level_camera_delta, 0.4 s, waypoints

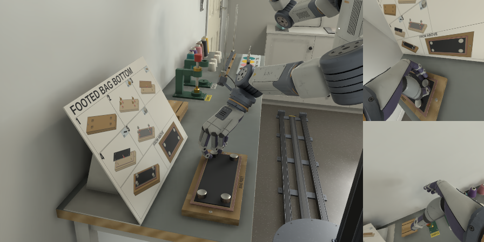R 119 56 1393, -53 57 -62, -71 11 70, 96, tips 15 -12 123, 21 106 124, 4 106 125, -13 107 122, -28 104 102. L 99 471 790, -1 100 1, 83 0 56, 24, tips 14 -27 124, 24 -66 125, 7 -67 126, -10 -40 66, -22 -39 60. Base. Camera 515, 1 43 90, 100 -2 0

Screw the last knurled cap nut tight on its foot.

R500500500500500500500 L500501501499412498499t500499500i500500500m500500500r500500499l500500500 B500500500
